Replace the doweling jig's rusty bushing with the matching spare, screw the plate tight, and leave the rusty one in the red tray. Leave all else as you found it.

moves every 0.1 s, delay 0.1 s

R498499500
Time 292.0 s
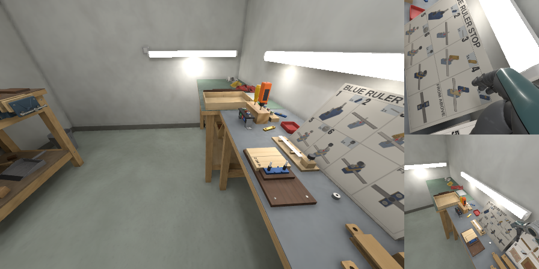C532 R622528286500600500561501579096t515488623i521606624m504606625r487607622l472604602e612527200 E538532

B500501499
B501505498
B503509496
B504514493
B505519491
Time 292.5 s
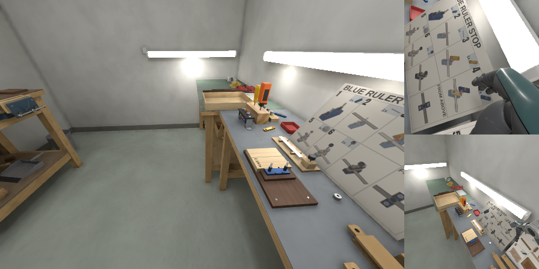C532 R622527286499600500561501579096t515488623i521606624m504606625r487607622l472604602e612527200 E538532

B506524489
B508528487
B509532484
R499500500 B510536482
B511540481
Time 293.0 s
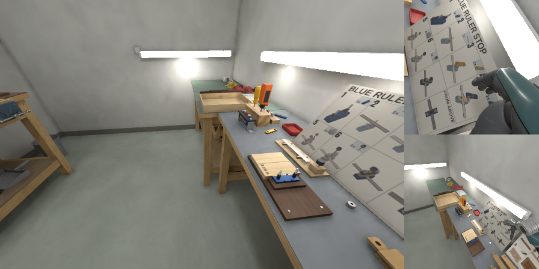C532 R622527286499600500561501579096t515488623i521606624m504606625r487607622l472604602e613527200 E538532

B513544479
B514547477
B515551475
B516554474
B517557473
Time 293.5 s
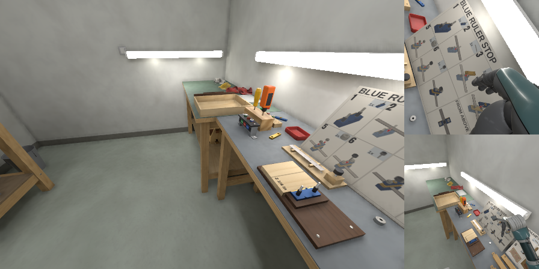C532 R622528286499600500561501579096t515488623i521606624m504606625r487607622l472604602e614527200 E538532

B517559471
B518562470
B519564469
B520567468
B520568467
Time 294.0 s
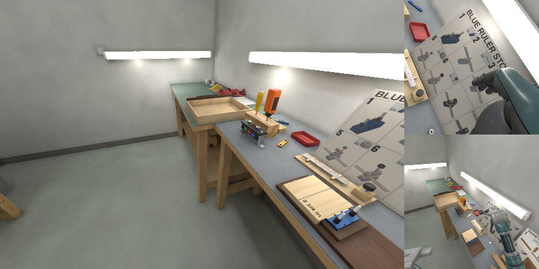C532 R622528286499600500561501579096t515488623i521606624m504606625r487607622l472604602e614527199 E538532

B521569466
B521570466
B522571465
B522572465
B522572465
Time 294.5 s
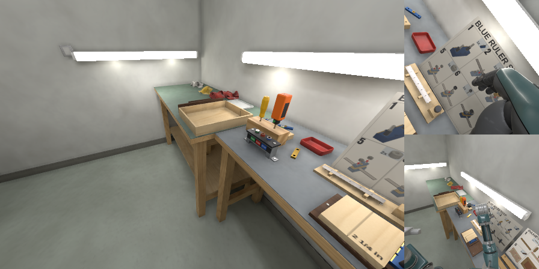C532 R622528286499600500561501579096t515488623i521606624m504606625r487607622l472604602e615527199 E538532

B521572465
B521571465
B521571466
B521570466
B521569467
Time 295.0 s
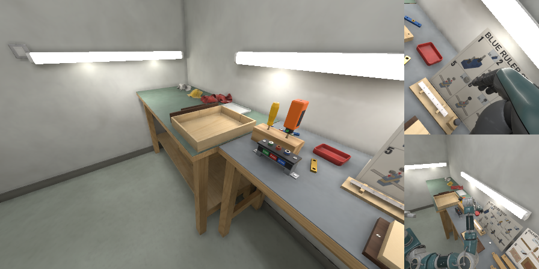C532 R622528286499600500561501579096t515488623i521606624m504606625r487607622l472604602e615527199 E538532

B520567467
B519565469
B518562469
B518560471
B517558472
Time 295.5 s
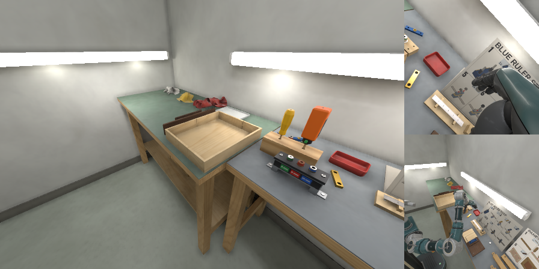C532 R622528286500600500561501579096t515488623i521606624m504606625r487607622l472604602e614527199 E538532

B516555473
B515552475
B514549476
B513545478
B512541480
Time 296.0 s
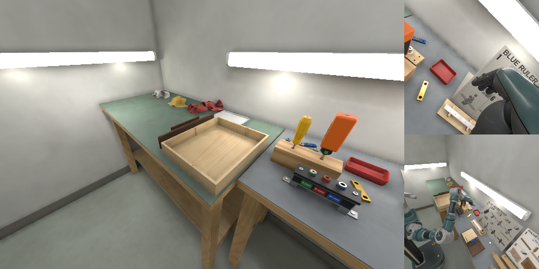C532 R622528286500600500561501579096t515488623i521606624m504606625r487607622l472604602e614527199 E538532

B511537482
B509533484
B508529486
B507525488
B506521490
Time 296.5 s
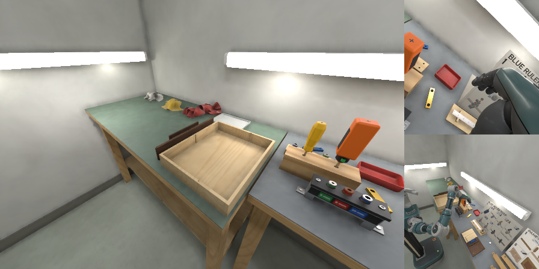C532 R622528286500600500561501579096t515488623i521606624m504606625r487607622l472604602e613527199 E538532

B504516492
B503511495
B502506497
hold
hold
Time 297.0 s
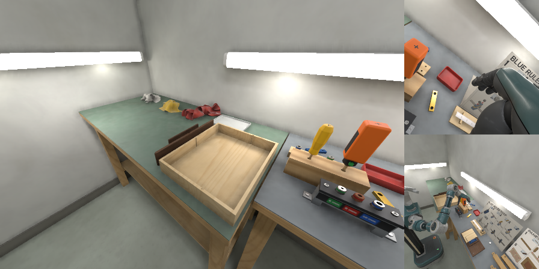C532 R622528286500600500561501579096t515488623i521606624m504606625r487607622l472604602e612527200 E538532

hold
hold
hold
R498498500
R499495500e500497499
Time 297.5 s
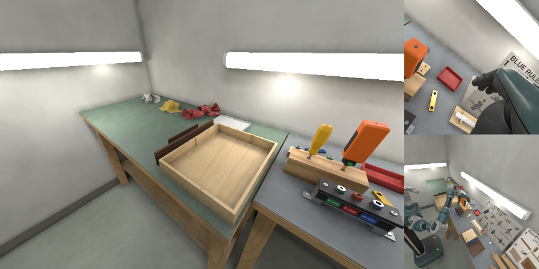C532 R622528286500600500561501579096t515488623i521606624m504606625r487607622l472604602e612527200 E538532

R499492500e501493499
R498488500e501490499
R498485499e501487499
R498482499e500483499
R498478500e500481500
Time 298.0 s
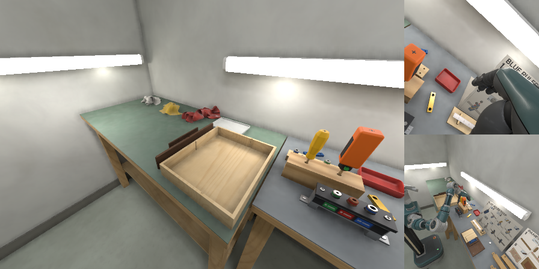C532 R622527286500600500561501579096t515488623i521606624m504606625r487607622l472604602e612528200 E538532

R499475500e500479501
R499474500e500478501
R498476500e500478500
R498477500e500479500
R498480499e501481499
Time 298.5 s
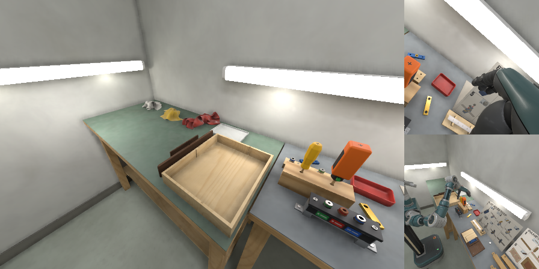C532 R622526286499600500561501579096t515488623i521606624m504606625r487607622l472604602e611527201 E538532

R499479499e501480499
R499478499e500479499
R498479500e500480499
R498479500e500481500
R498481500e501482500
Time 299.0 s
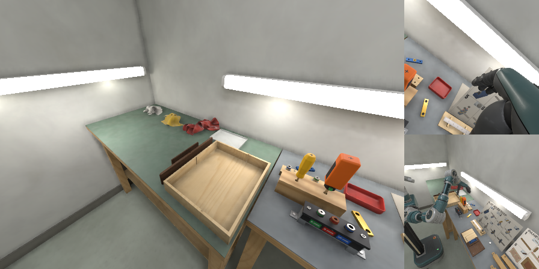C532 R622526286499600500561501579096t515488623i521606624m504606625r487607622l472604602e611527201 E538532

R498479500e501481499
R498477500e501479499
R498476500e500478500
R498478500e500480499
R498480499e501482499
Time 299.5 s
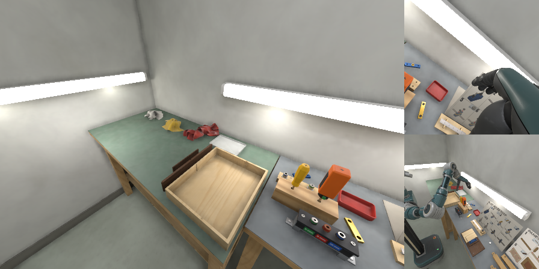C532 R622526286499600500561501579096t515488623i521606624m504606625r487607622l472604602e611527201 E538532

R499480499e501482499
R499479500e500480500
R498480500e500481499
R497481500e501482499
R498479500e501481499
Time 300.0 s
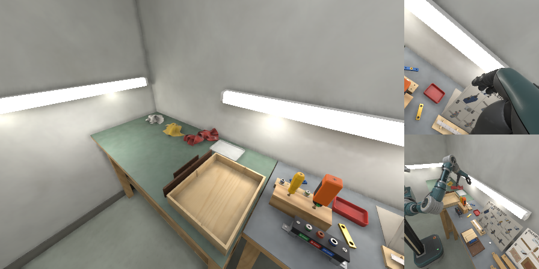C532 R622526286499600500561501579096t515488623i521606624m504606625r487607622l472604602e611527201 E538532

R498477500e501480500
R498477500e500479499
R498478500e500480499
R498479499e500481499
R498481499e501483499
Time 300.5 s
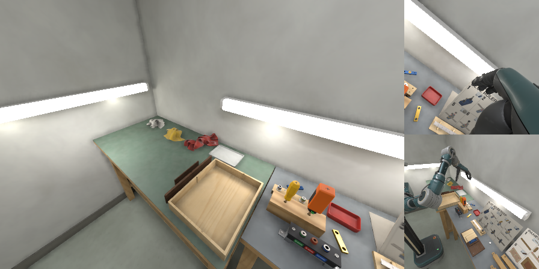C532 R622526286499600500561501579096t515488623i521606624m504606625r487607622l472604602e611527201 E538532

R498481500e501482499
R498479500e501481499
R498477500e500479500
R498479500e500480499
R498480500e501481499
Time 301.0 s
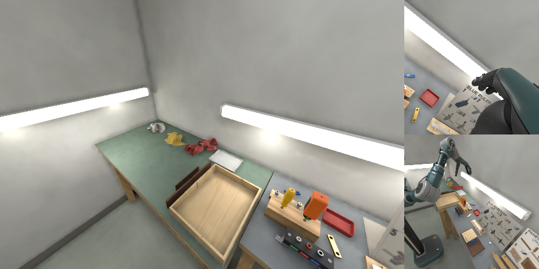C532 R622526286499600500561501579096t515488623i521606624m504606625r487607622l472604602e611527201 E538532

R498478499e501481499
R498479499e501481499
R498482500e501482498
R498485500e502484497
R498489500e501488498
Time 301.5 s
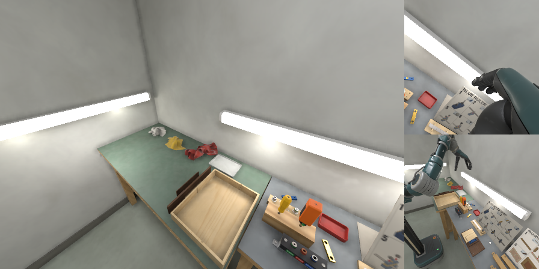C532 R622527286500600500561501579096t515488623i521606624m504606625r487607622l472604602e611528201 E538532

R498493500e501494499
R498496500
hold
hold
E495502
E474509
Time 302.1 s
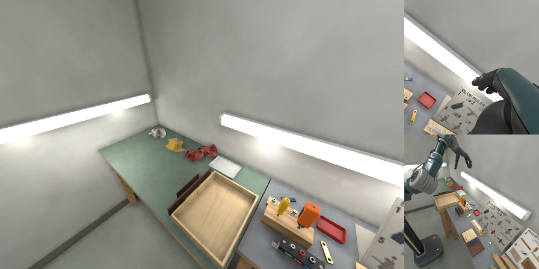C532 R622528286499600500561501579096t515488623i521606624m504606625r487607622l472604602e612527200 E538532

E442520
E410531
E390538
E388539
E406533
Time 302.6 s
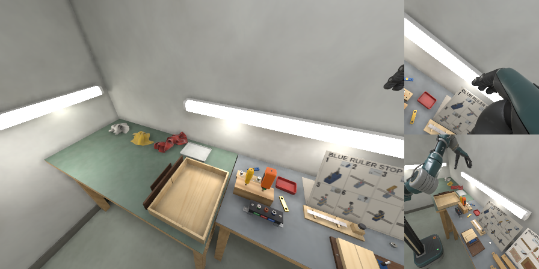C538 R597525322500600499533501594096t515488623i521606624m504606625r487607622l472604602e615525237 E519538

E439522
hold
hold
hold
hold
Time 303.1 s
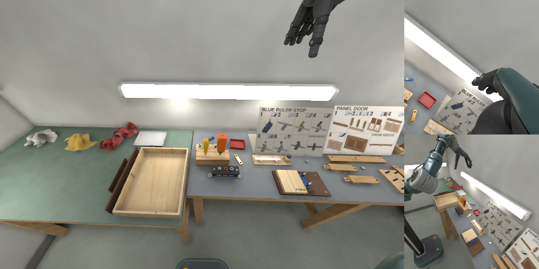C545 R561523349500600499500501600096t515488623i521606624m504606625r487607622l472604602e606522275 E500545

hold
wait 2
B506501498
B515504495
B522505492
B519505494
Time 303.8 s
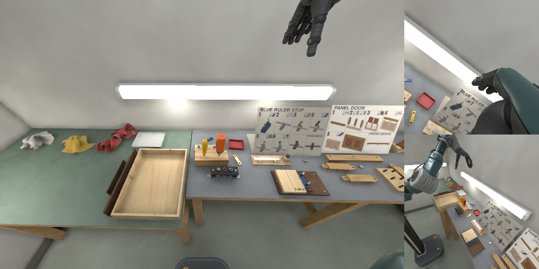C545 R561522350500600500500500600096t515488623i521606624m504606625r487607622l472604602e605522276 E500545

B510502497
hold
hold
hold
hold
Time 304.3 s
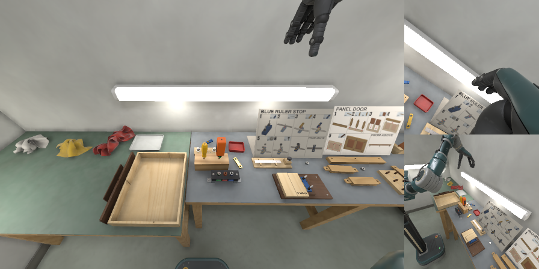C545 R561522348500600500500500600096t515488623i521606624m504606625r487607622l472604602e606522275 E500545

hold
hold
hold
hold
hold
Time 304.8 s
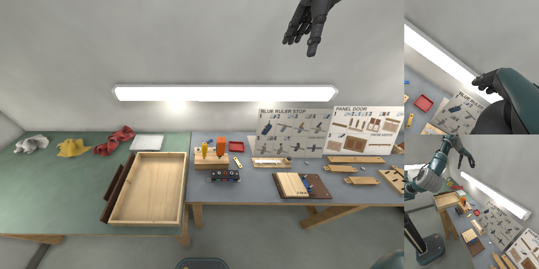C545 R561523349500600499500501600096t515488623i521606624m504606625r487607622l472604602e605522275 E500545

hold
R497502500
R495508502499500499500
R493515503499500498500
R491522504498500497500e500512509
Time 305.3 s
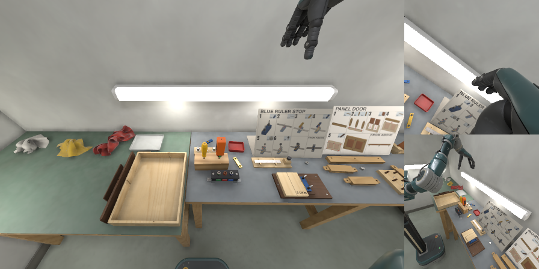C545 R560525350501600498500502600096t515488623i521606624m504606625r487607622l472604602e605523276 E500545

R489529504498500496500e500517512
R486536505498500495500e499519513
R484541504498500495500e499521513
R483546503498500495500e499526514
R481550500498500496500e499529514
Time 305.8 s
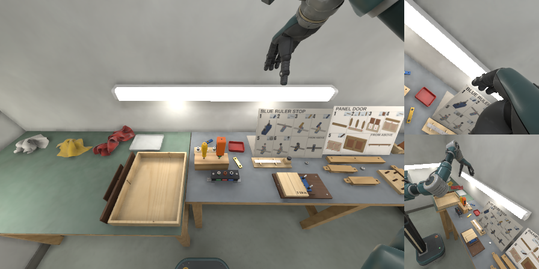C545 R554544353509599495500505600096t515488623i521606624m504606625r487607622l472604602e605531282 E500545

R480553497498499496500e499532513
R479554494499498497500e499534511
R477554490500498498500e499537509
R477553486500498499500e499541507
R477550483501498500500
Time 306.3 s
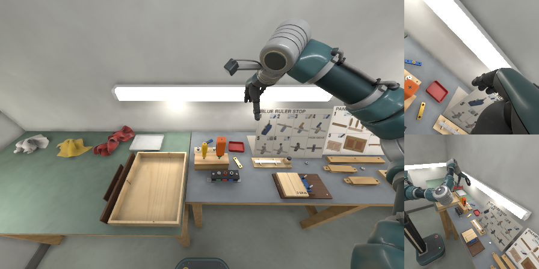C545 R544573350515599493498507600096t515488623i521606624m504606625r487607622l472604602e604548289 E500545

R478547480501498501500
R479543477501498502500e498543499
R479538476502498503500e496550498
R481534476502499504500e498541494
R483528475502499505500e499531491
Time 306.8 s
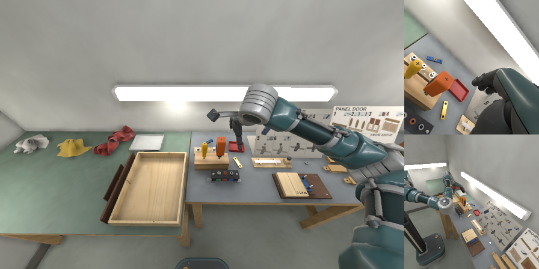C545 R533597339511599497494504600096t515488623i521606624m504606625r487607622l472604602e603570289 E500545

R485523476501499505500e500529490
R487519478501500505500e500525490
R489515481501500504500e499520491
R491511484501500504500e500515491
R493508488501500503500e501512492
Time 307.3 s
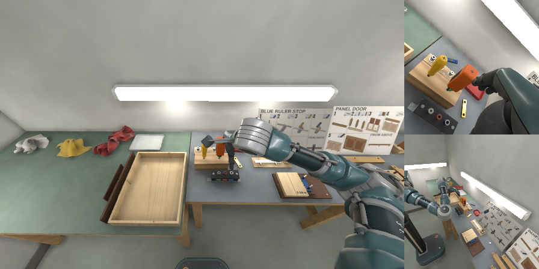C545 R526608328503600499494501600096t515488623i521606624m504606625r487607622l472604602e602584285 E500545

R495504492500500502500e501508495
R497502495
hold
hold
R499499499
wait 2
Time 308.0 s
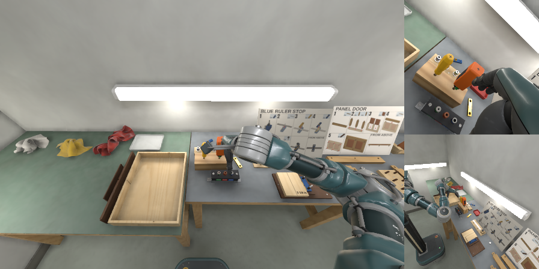C545 R524609326500600500494500600096t515488623i521606624m504606625r487607622l472604602e602588283 E500545

hold
R497499498
hold
hold
hold
R499501507501501500500t500505501i500495501m500495500r500495500l500497502
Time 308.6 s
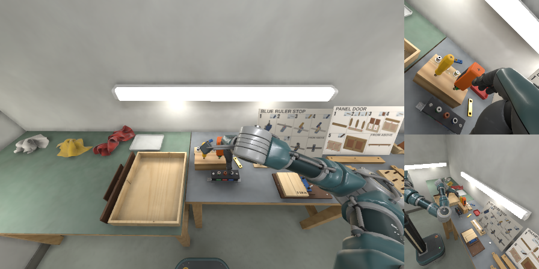C545 R524609325500600500494500600096t515488623i521606624m504606625r487607622l472604602e602588284 E500545

R499504517t500510501i500490501m500489500r500489500l500492504
R499507529500502499500t500511501i500488501m500488500r500488500l500491504
R499508538500502498500t500513500i500488500m500488500r500488500l501492504
R499509544501503499500t500512500i500489500m500488500r500488500l501494503
R499509544501503499500t500504500i500501500m500498500r500494500l500493502
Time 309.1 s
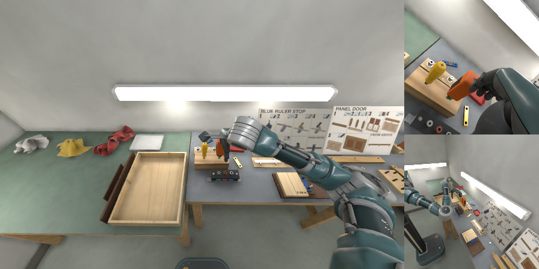C545 R524612340501600500497500600072t515503624i521590626m504591625r488591622l472594607e598589287 E500545

R499509543501503499500t500510500i500495500m500497500r500494500l500492501
R499509541501502499500t500502500i500498500m500498500r500498500l500499500
R499507533501502499500t500503500m500495500r500497500l500498499e490497510
R499504522t500503500i500499500m500499500e492496508
R500501510t501516498i500492499m500497499
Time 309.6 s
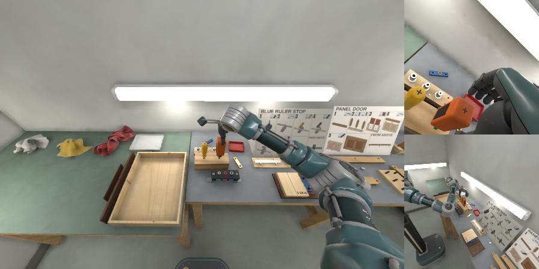C545 R524617361503600500501500600059t515511624i521585626m504585625r488584622l473586609e591590293 E500545

R499500502t499500500i500499500m500498500
Rt500495500i500499500
Ri500502500
R499501499t500498500i500499500m500499500r500499500l500499500
R499509499500500499500
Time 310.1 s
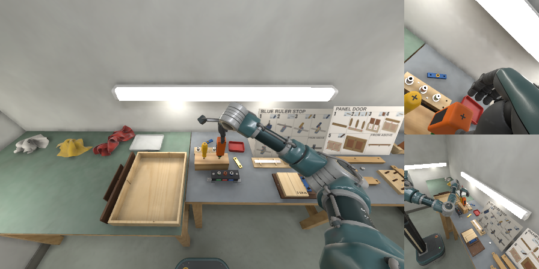C545 R524618363503600500501500600056t515512624i521582625m504583625r488583622l473585609e590589294 E500545

R499519498m500499500
R498527498500499500500
R499531499500499500500
R500529499
R499523499500499500500
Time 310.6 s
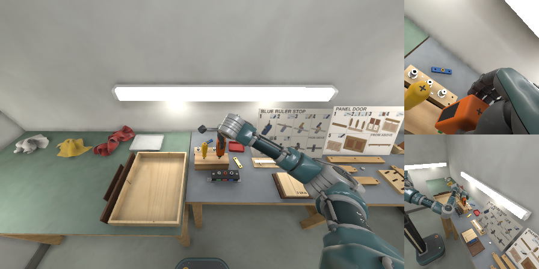C545 R524630363504600500501500600054t515512624i521581625m504582625r488582622l473584609e590594291 E500545

R498513498
hold
hold
hold
Rt500505500i500495500m500495500r500495500l500494500
hold
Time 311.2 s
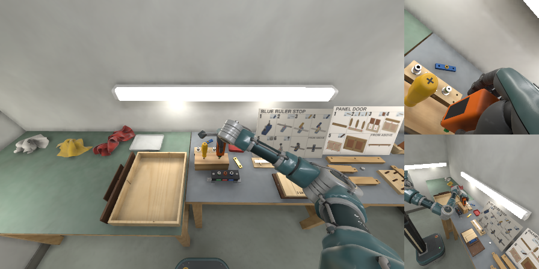C545 R524635363503600500500500600054t515512624i521581626m504581625r488582622l473583609e590597290 E500545

Rt500505500i500495500m500495500r500495500l500494500
Rt500504500i500495500m500495500r500495500l500494500
Rt500499500i500495500m500495500r500495500l500494500
Ri500495500m500495500r500495500l500495500
Ri500494500m500495500r500495500l500495500
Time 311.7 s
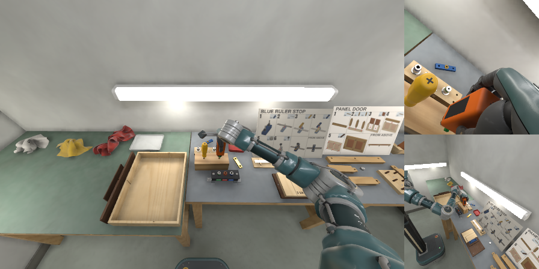C545 R524635363503600500500500600041t515516624i521573626m504573625r488573622l473573609e590597290 E500545

Ri500494500m500495500r500495500l500495500
R499499499i500499500m500495500r500495500l500495500
Rt500509499i500497499m500499499r500494500
Rt501523496i500490497m500497498r500496500
Rt503535491i499483495m500493497
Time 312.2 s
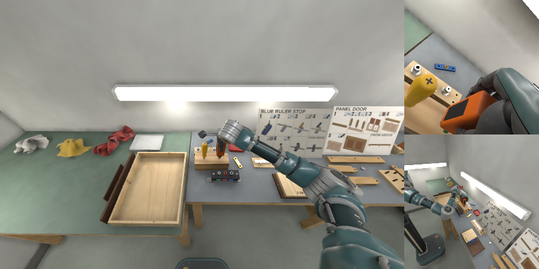C545 R524635363503600500500500600039t515515624i521569625m504569625r488565622l472566609e590597290 E500545

Rt503537489i499481494m500490497r500494498
Ri499479494m500488497l500499500
Rt503536489i500478493l500498500
Rm501488496
Rm501489496
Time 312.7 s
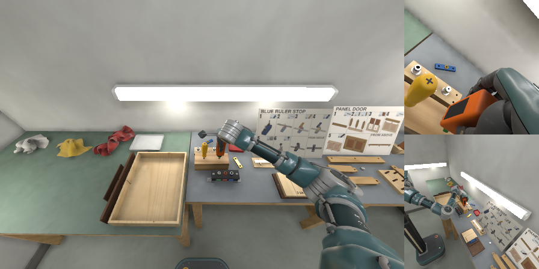C545 R524635363503600500500500600036t516518624i521568626m504569626r487564622l472564609e590597290 E500545

R499493499
R499480499
R499463499
R498449499e500478513
R503449494e505477509
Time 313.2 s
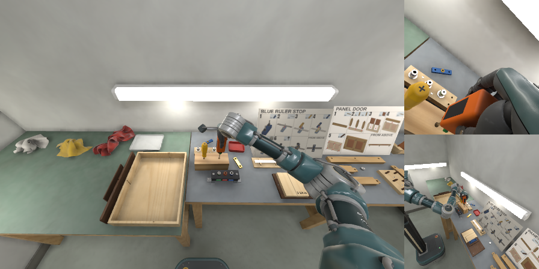C545 R524625362503600500500500600036t516517624i522568626m504569626r487563621l472564609e590594291 E500545

R513460484e515482497
R524477473t501537488r501496499e526489483
R532489465e534493471
R536497461e537494462
R536499460e538489457
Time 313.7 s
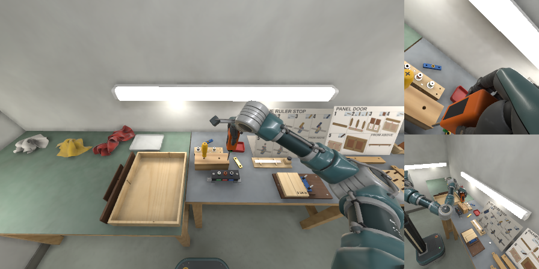C545 R536610351504600500500500600036t516518624i522568626m504569626r487563622l472564609e600586286 E500545

R536499460e537484453
R536499461e536478448
R536499461
R536498461
R536498460500500500500
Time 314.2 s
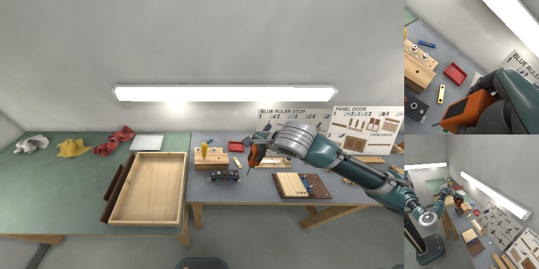C545 R556611330504600500499500600036t516518624i522568626m504569626r487563622l472564609e619576260 E500545

R537498460
R537498461
R537499461e494432431
R536501461
R536504462
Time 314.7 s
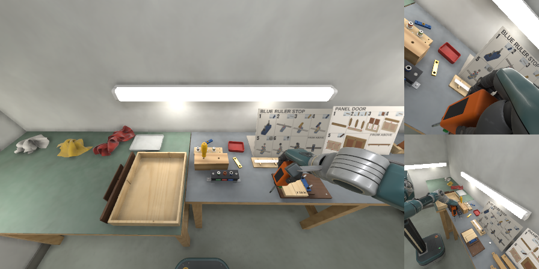C545 R576611309504600500499500600036t516518624i522568626m504569626r487563622l472564609e625545225 E500545

R530517468
R520534479
R510547491500500500500
R504552498
R500553501
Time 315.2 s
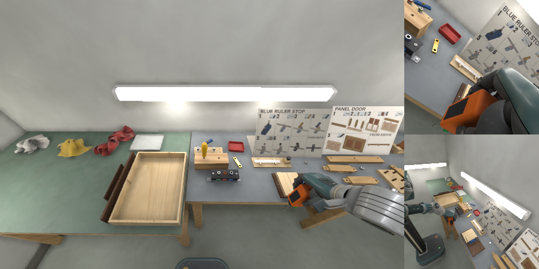C545 R588627298503600501500499600036t515518624i522568626m504569626r487563622l472564609e620534211 E500545

R498553501
R498552501
R498552502
R499545502
R499534502
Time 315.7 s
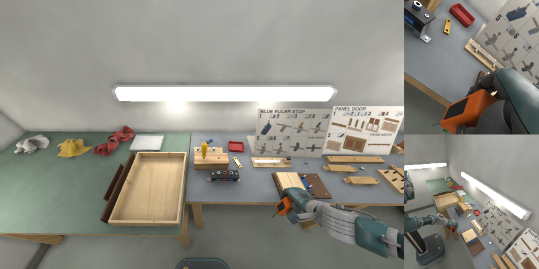C545 R588656299503600501500499600036t515518624i522568626m504569626r487563622l472564609e626552224 E500545

R499519501
R499507499
hold
hold
hold
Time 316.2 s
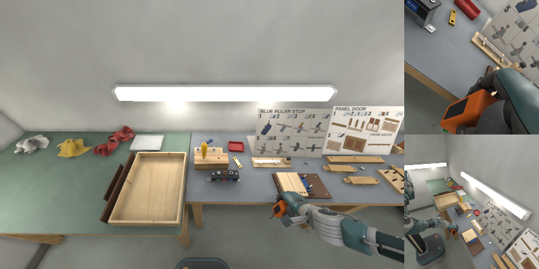C545 R588664299503600501500499600036t515518624i522568626m504569626r487563622l472564609e626558231 E500545

hold
hold
R499498500
hold
R499498500
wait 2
R499498503
R499499507
R499499510
